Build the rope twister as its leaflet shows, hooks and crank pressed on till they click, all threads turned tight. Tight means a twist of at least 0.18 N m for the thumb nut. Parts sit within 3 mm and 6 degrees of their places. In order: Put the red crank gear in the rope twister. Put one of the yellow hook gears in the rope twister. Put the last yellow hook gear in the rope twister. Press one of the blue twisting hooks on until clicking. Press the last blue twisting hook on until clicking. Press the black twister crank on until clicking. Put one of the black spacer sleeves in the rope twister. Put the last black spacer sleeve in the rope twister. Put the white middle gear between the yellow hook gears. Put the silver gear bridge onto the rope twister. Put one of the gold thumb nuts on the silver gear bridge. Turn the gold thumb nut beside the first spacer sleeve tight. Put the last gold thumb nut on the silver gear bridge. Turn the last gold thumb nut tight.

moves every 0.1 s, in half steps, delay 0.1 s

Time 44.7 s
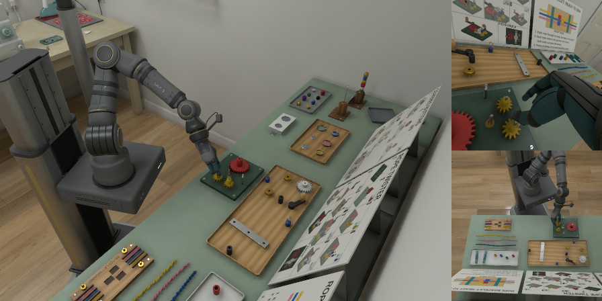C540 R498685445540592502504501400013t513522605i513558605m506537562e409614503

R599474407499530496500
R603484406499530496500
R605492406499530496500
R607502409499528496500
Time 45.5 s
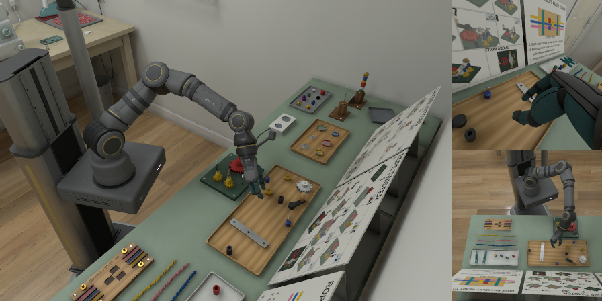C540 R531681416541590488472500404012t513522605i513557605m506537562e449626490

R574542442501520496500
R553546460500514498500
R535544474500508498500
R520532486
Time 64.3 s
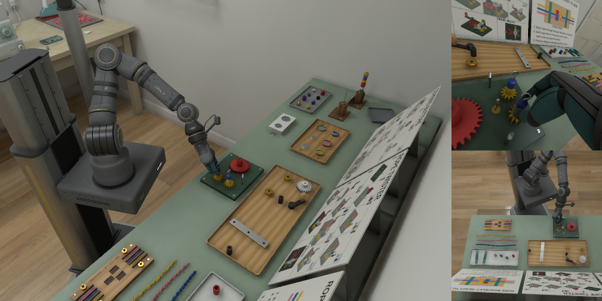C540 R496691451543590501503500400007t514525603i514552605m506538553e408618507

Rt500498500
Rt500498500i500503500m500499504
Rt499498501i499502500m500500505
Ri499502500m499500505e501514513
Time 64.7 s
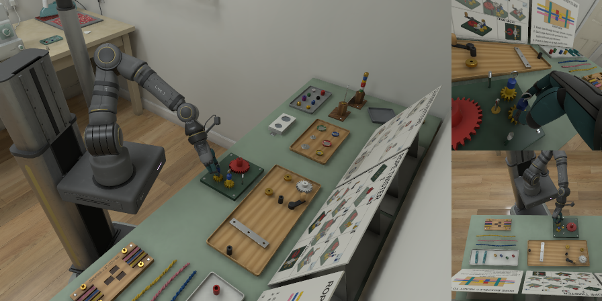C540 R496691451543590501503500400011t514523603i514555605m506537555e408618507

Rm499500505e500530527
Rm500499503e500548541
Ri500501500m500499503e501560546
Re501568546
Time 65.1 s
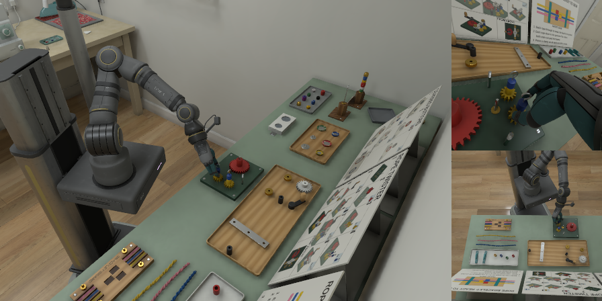C540 R496691451543590501502500400014t513521604i513557605m505537561e408622510

R494492499e493558535
R484476498e478536521
R483450494e474510506
R496422484e483488494
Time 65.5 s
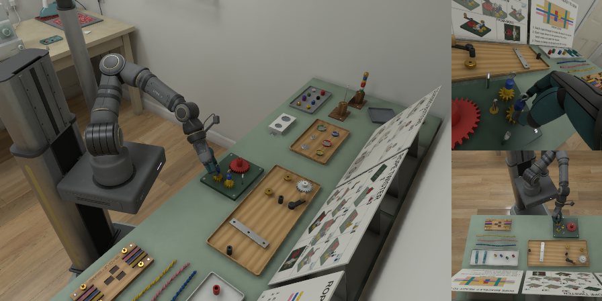C540 R494689451543590501503500400014t513521604i513558605m505536562e407631517

R524412469500498500500t500496500i500504500e518472484
R561416451500496500500e563460470
R594434437500494500500
R614456429500494498500
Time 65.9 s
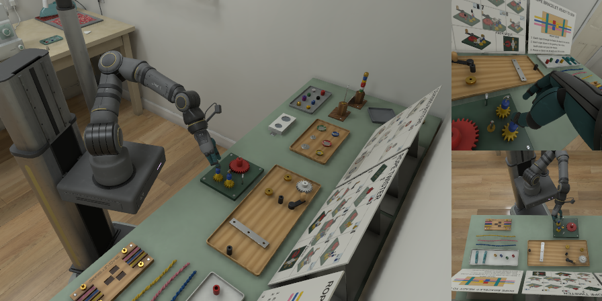C540 R499676446543590502504500400018t513518604i513561605m505536562e408628515

R625476426500494498500
R629494427501494496500
R631508427
R631522429499494496500
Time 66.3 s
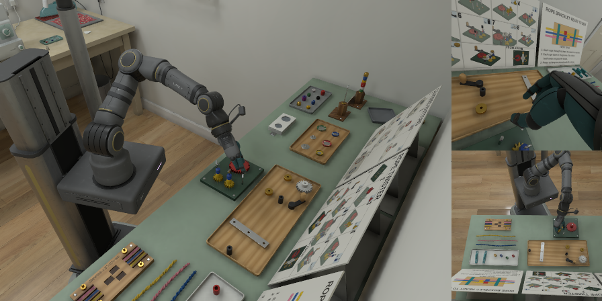C540 R518672435543590503507500400019t513517604i513562605m505536562e428622505

R627536434499494496500
R622552439
R607566448501494496500
R588574460
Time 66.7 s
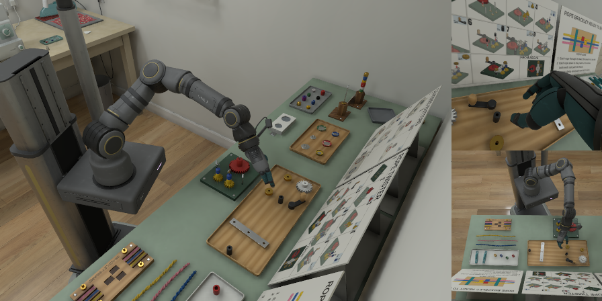C540 R539678425543590504510500400019t513517604i513562605m505536562e447626494

R562574472
R541566485
R522550493
R511530498
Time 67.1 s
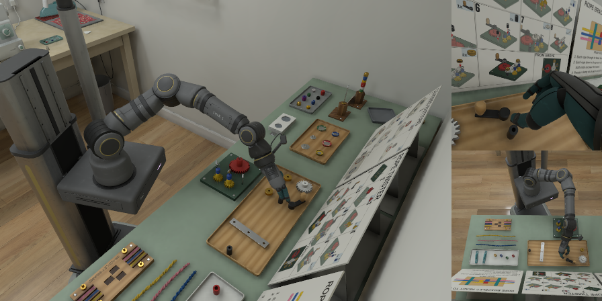C540 R549689420544590505511500401019t513517604i513562605m505536562e457634486

hold
hold
hold
hold
hold
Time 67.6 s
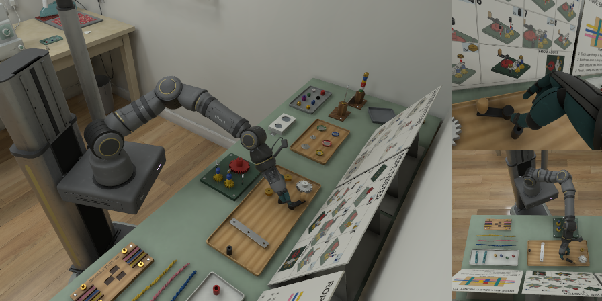C540 R550692421545589505511500401019t513517604i513562605m505536562e459636485

hold
R506510499
R512522501
R518536502
R522542503
R520540503
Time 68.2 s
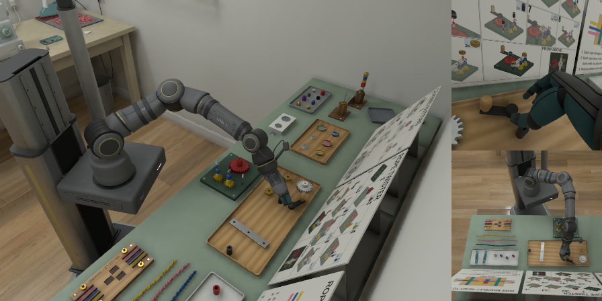C540 R552695421544589505511500401019t513517604i513562605m505536562e460638485

R516532502
R510520500
hold
hold
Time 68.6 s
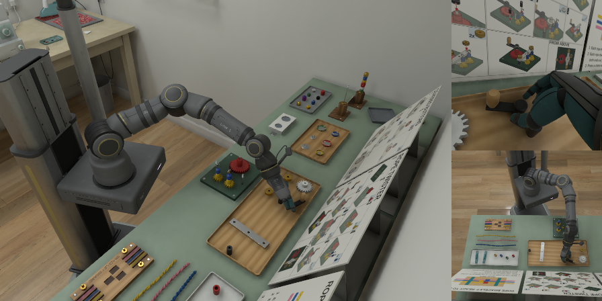C540 R554700421544589505511500401019t513517604i513562605m505536562e462643484

Rt500503500i500498500
Rt500505500i500496500
hold
Rt500504500i500496500
Rt499504500i499496500
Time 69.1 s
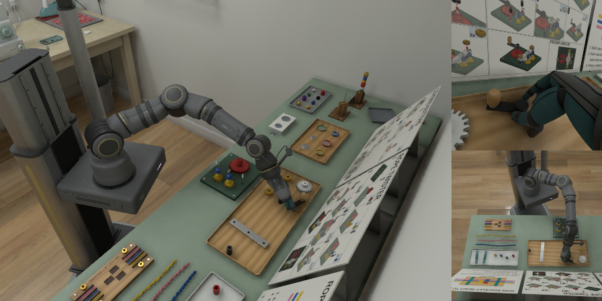C540 R555701421545589505511500401013t513522604i513559605m505536562e462643484

Rt499504500
Rt500504500i500496500
Rt500501500i500498500
Rt501507498i502492498m500500499
Rt501512496i502487496m500500497
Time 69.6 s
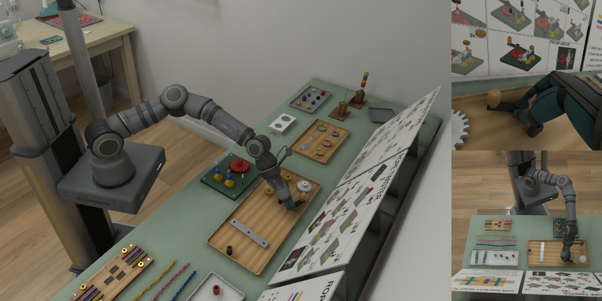C540 R555701421545589505511500401009t513524605i512556606m505536562e462643484

Rt501514495i502486495
Rt501514496i502486496m500500497
Rm500500497
hold
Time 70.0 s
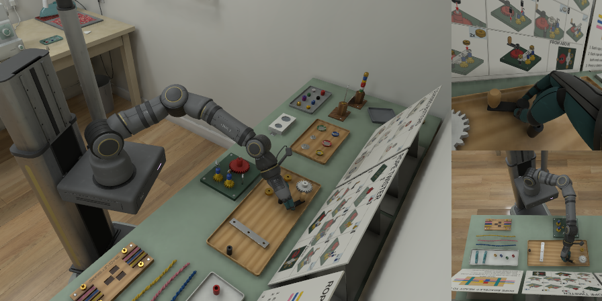C540 R555701421545589505511500401007t513526604i513554605m505536559e462643484

Rm500500497
hold
hold
R498482501500498500500m500500498
R492464506500496500500e489482510
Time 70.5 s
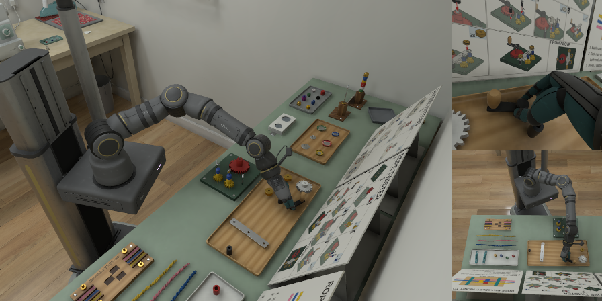C540 R555701421545589505511500401007t513526604i513554605m505537555e462643484

R476448523500490500500
R458442543500486500500t502513496m500501499
R438442567500480500500
R424444582500478500500
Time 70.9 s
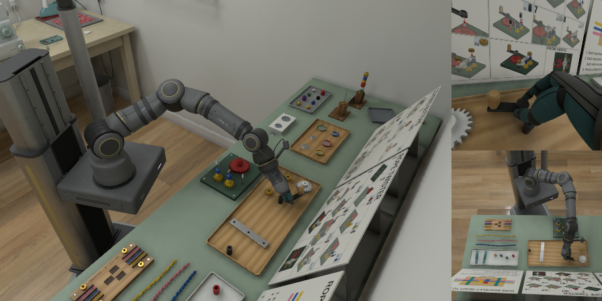C540 R552694424544589507516500401007t513526604i513554605m505537553e459638487

R416452593500476500500
R413458596502476500500
R410466597501476502500
R410470597501476502500
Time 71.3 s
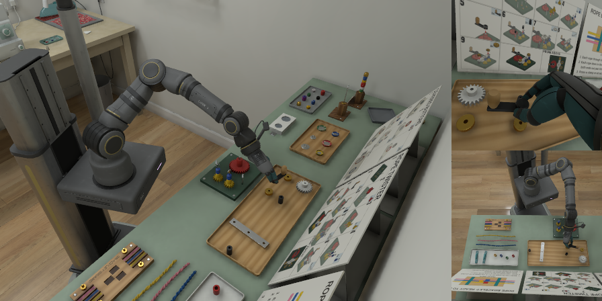C540 R539686439544589512528499404007t513526604i513554605m505538553e444624495

R410476597500476502500
R415480594500476500500
R424490584502476500500
R435500573502478500500
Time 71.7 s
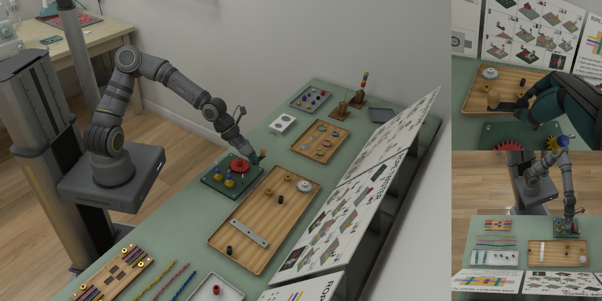C540 R525681455542589518541500409007t513526604i513554605m505538553e425615500

R452514552501484502500
R469522534500488502500
R484520517
R495510505500496500500
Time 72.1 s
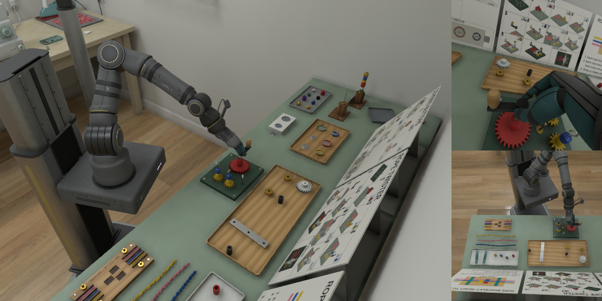C540 R515682465539589523550500413007t513526604i513554605m505538553e414612500

hold
hold
R500500498
hold
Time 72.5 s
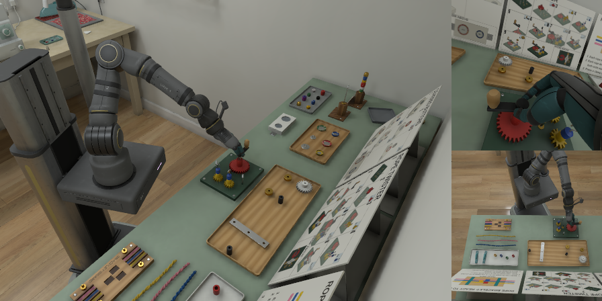C540 R515684466539589523551500414007t513526604i513554605m505538553e413612499

R500502498502500499500
R500506498503500497500
R500510498503500495500
R500512498
R500512498
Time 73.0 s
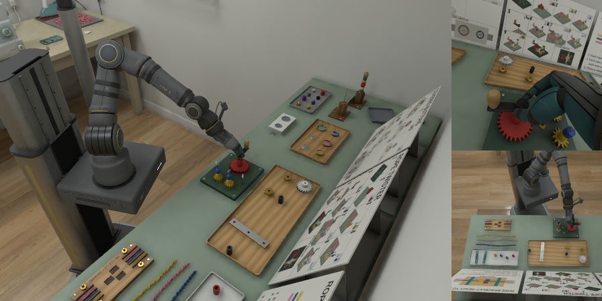C540 R515685466541588524551500414007t513526604i513554605m505538553e413611498

R499512498
R500512498
R500512498
R500510498
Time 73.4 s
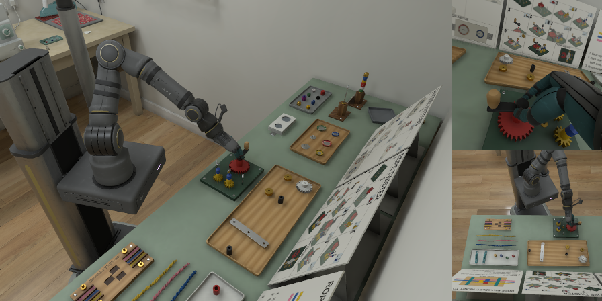C540 R515687466541588525551500414007t513526604i513554605m505538553e414611498

R500508498502500500500
Rt503514496
hold
R500500498
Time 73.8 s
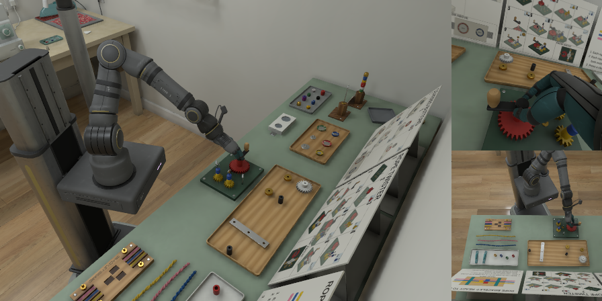C540 R515688466541588525551500414007t514526604i514554605m505538553e415610498

hold
hold
Rt501516494i502483494
Rt502525489i504475489
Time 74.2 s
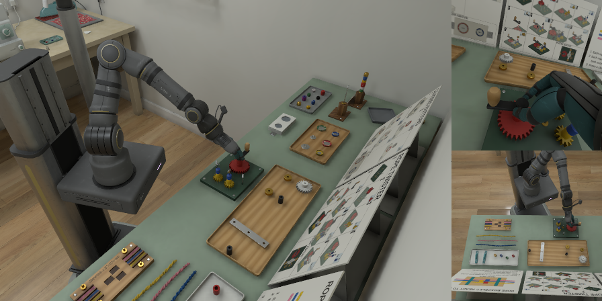C540 R515688466541588525551501414007t515526604i513554605m505538553e415610497

R500506498t503528487i505473487
R500510498t502528487i506472486
R500514498
R500518498
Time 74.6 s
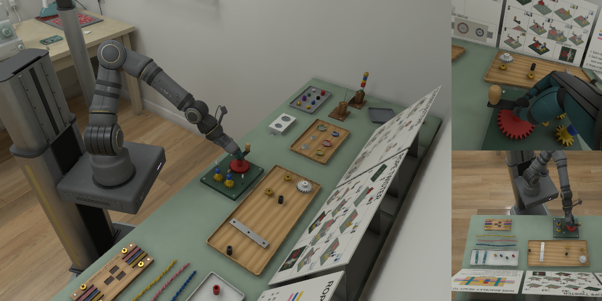C540 R515688465542587525551500414006t515527604i513553605m505538553e415610497

R500520500
R500520500
R502520500
hold
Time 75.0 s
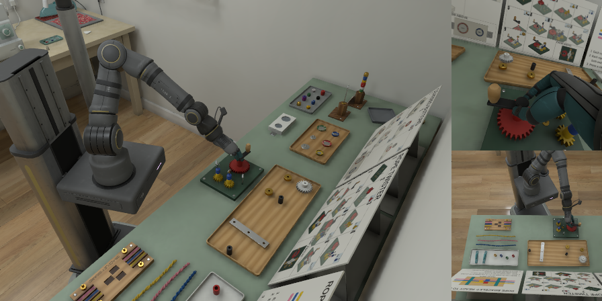C540 R515689465542587525551500414006t517527604i513553604m505538553e416610497

R502518500
hold
hold
R502506500t499515495i502486495
R502498500t499500500i500499500
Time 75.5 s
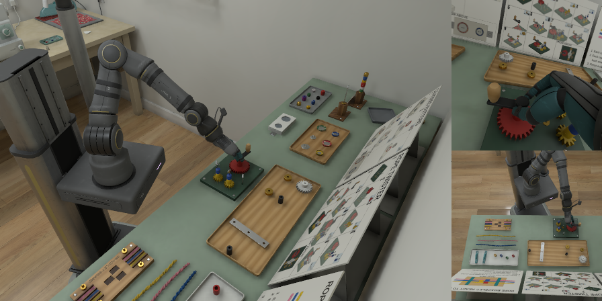C540 R515689465542587525551500414006t517527604i513552604m505538553e416610497

R502496500t500499500i500501500
Rt500499500i500501500
Rt500499500i500501500
R500500500t500498500i500502500
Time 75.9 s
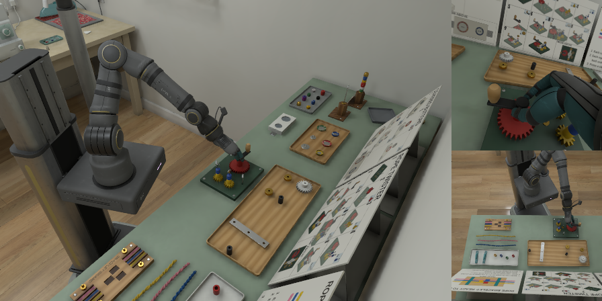C540 R515689465541588525551501414010t516524604i513555605m505538553e416610497

Rt499493500i500506500m500499503
Rt498494500i500507501m500499506
Rt497496500i500504501m500499506
R499496498i500500501m500500505
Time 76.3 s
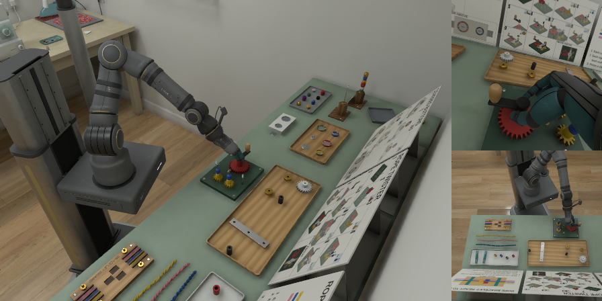C540 R515689466541588525551501414018t515518605i513561605m505536557e416610497

R492486492i500499500m500500504
R488470481500502500500t499500500m500500502
R496458458500506502500m500500502
R515454432498512501500t499502500i500498500
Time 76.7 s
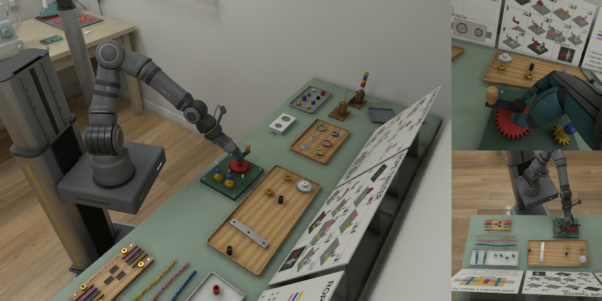C540 R513686464541588525551501414018t513518604i513561606m505536561e414610497

R539462407497516503500t500505499i501494499m500501500
R560472391497518503500t500502500i500498500m500501500
R574486384499518504500
R582496384500518502500
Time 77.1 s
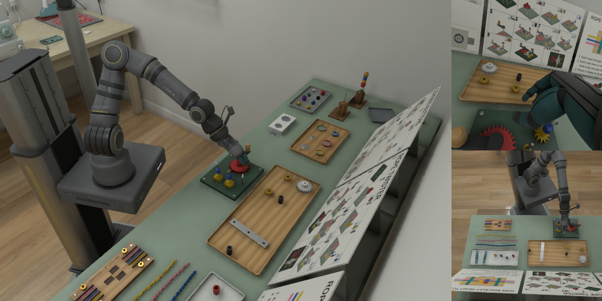C540 R520680450541589520544500410014t513521604i513558605m505537562e419609494

R585508389500518502500
R585518397498518501500
R577530412498516501500
R567538430498514501500
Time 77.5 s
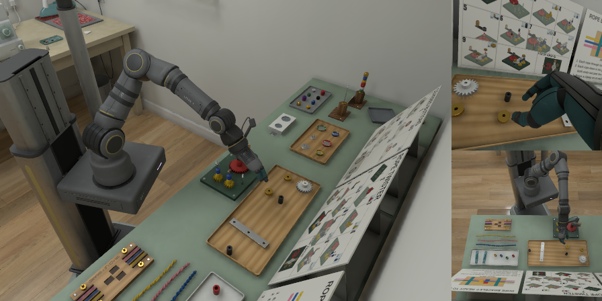C540 R533682433542590516534500406015t513520604i513558605m505537562e437614488

R550542455500510502500
R535540476
R521530491
hold
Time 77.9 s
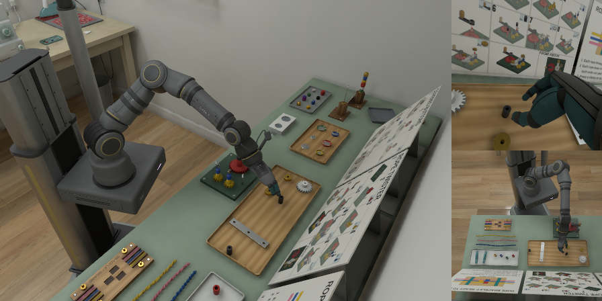C540 R541688425541590513529501404015t513520604i513558606m505537562e449622485

hold
R500500498
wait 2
R504510501
R510522502e515522508
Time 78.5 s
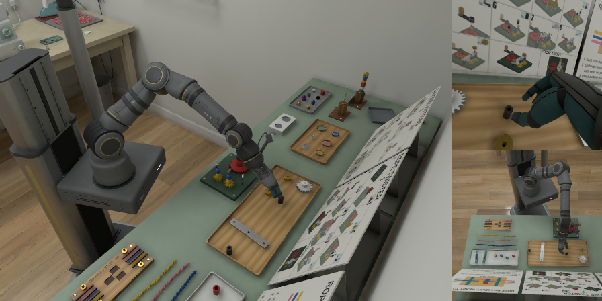C540 R542689425541590513529500404015t513520604i513558605m505537562e451623484

R517536504e521530507
R519542505e523534506
R517540504e520528501
R516532504e515522499
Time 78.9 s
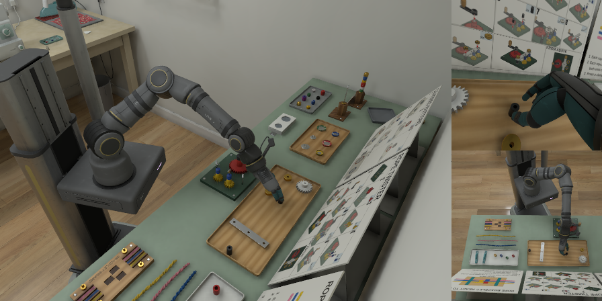C540 R545695426541590513529500404015t513520604i513558606m505537562e453627485

R510520500e511514498
Re504506499
hold
Rt500502500i500497500
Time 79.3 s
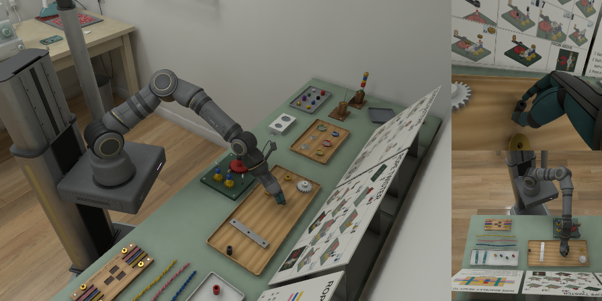C540 R546698426541590513529500404015t513520604i513558605m505537562e455630485

Rt500504500i500494500
Rt500505500
Rt500504500i500494500
Rt500504500i501494500
Rt500504500i501494500
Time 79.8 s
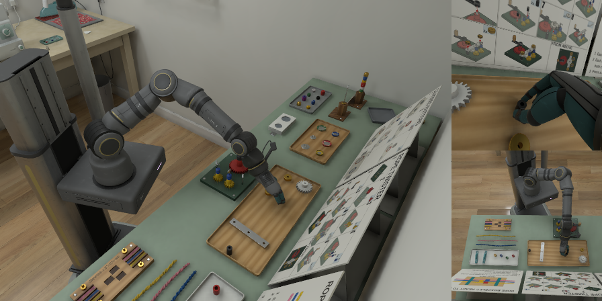C540 R546698426541590513529500404008t513525604i513552606m505537562e455630485

Rt500501499i500497499
Rt500505499i500494498m500500499
Rt501509497i502491496m500500497
Rt501512496i502490496
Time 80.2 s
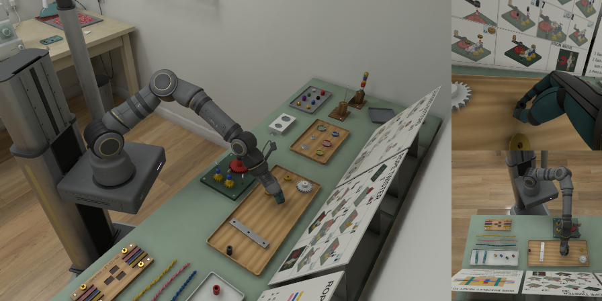C540 R546698426541590513529500404006t513525605i513549606m505537562e455630485

Rm500500497
Rt501511497i501490497m500500497
hold
Ri502489496m500500497
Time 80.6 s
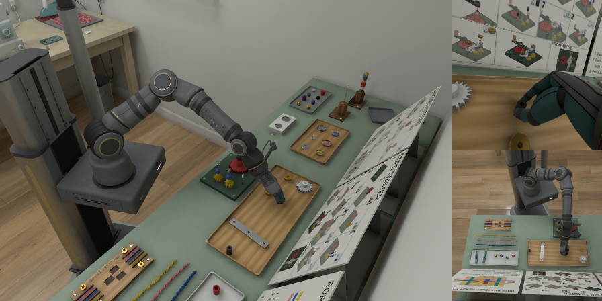C540 R546698426541590513529500404004t513527604i514549605m505537558e455630485

hold
hold
R498482500m500500498
R493464502
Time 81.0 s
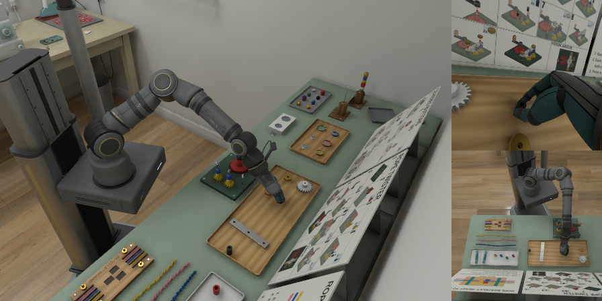C540 R546698426541590513529500404004t513526604i514549605m506537555e455630485

R476442515500496500500
R455432526500492500500m500501498
R430430543500488500500
R411432552500486500500
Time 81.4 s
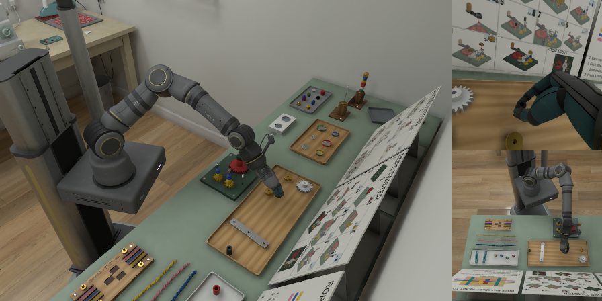C540 R543691428541590513531500405004t513526604i514549605m506538553e451625486

R399444560500486500500
R396456561500484500500
R404476557501486502500
R418490550501486502500
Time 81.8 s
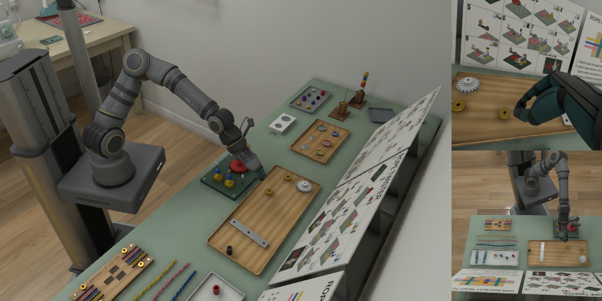C540 R529681437541590516538499408005t513526604i514549605m506538552e434612490

R440510535501490502500
R462522522500492502500
R481522510t502511497
hold
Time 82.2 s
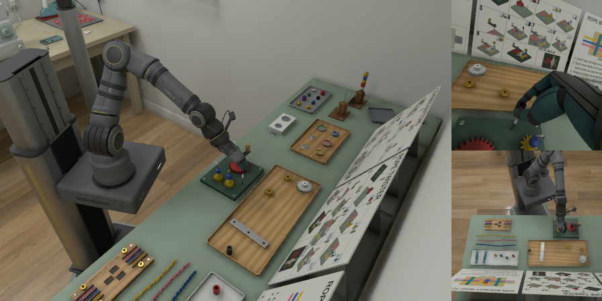C540 R517681444539590519544500410005t513526604i514549605m506538552e422607490

hold
hold
hold
R500502498
R500506498
